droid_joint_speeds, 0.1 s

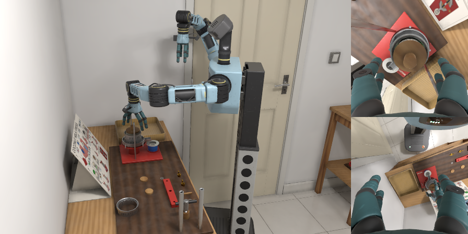R joints 151 43 -98 113 -35 104 163, 281 -132 526, 0 0 -100, 0 100 0, 112, tips 19 -66 131, 19 66 131, -19 66 131, -19 -66 131. L joints 89 22 -98 80 -90 81 34, 519 71 188, 0 0 -100, 91 -41 0, 112, tips 19 65 131, 19 -64 131, -19 -64 131, -19 64 131. Torso joints 776. Base. Camera 87 1698 967, 11 -91 -40, -99 -13 1

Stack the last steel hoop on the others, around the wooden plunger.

[0.00, 0.00, 0.00, 0.00, 0.00, 0.00, 0.00, 0.00, 0.000, 0.000, 0.000, 0.000, 0.000, 0.000, 0.000, 0.000, 0.000, 0.000, 0.000, 0.000, 0.10, 0.03, 0.06, 0.05, 0.07, 0.11, 0.01, 0.00, 0.000, 0.000, 0.000, 0.000, 0.000, 0.000, 0.000, 0.000, 0.000, 0.000, 0.000, 0.000, 0.001, 0.000, 0.000, 0.00]
